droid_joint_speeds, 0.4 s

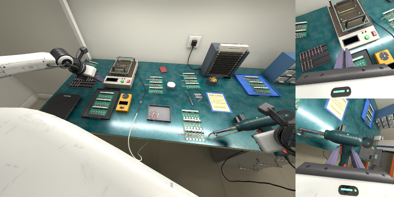R joints 108 53 -124 129 -134 82 -134, 486 -299 122, 56 -32 -76, 43 -67 60, 44. L joints 86 94 -101 104 -107 46 26, 471 537 79, 52 7 -85, 15 -99 0, 7. Torso joints 306. Base. Head 27 50. Camera 139 35 521, 57 29 -76, 45 -89 0

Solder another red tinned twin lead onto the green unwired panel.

[0.00, 0.00, 0.00, 0.00, 0.00, 0.00, 0.00, 0.68, -0.08, -0.11, -0.05, -0.77, 0.28, -0.29, -0.22, 0.93, -0.001, 0.000, 0.000, 0.000, 0.00, 0.00]
